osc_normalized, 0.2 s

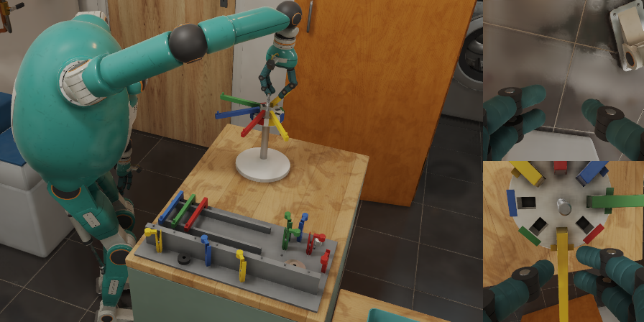R 563 -243 1138, -4 4 -100, -79 61 5, 17, tips 0 -16 145, 12 19 147, -12 16 146. L 67 331 372, -7 -6 -100, -36 -93 8, 30, tips 0 24 146, 12 -23 147, -12 -23 147. Base. Camera 174 -1514 1829, 18 79 -58, 98 -19 5

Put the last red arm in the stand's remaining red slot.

[-0.085, -0.078, 0.251, 0.008, -0.017, 0.263, 0.74, 0.000, 0.000, 0.000, 0.000, 0.000, 0.000, 0.000, 0.000, 0.000, 0.000, 0.000, 0.000, 0.000, 0.000, 0.000, 0.52, 0.000, 0.000, 0.000, 0.000, 0.000, 0.000, 0.000, 0.000, 0.000, 0.000, 0.000, 0.000]
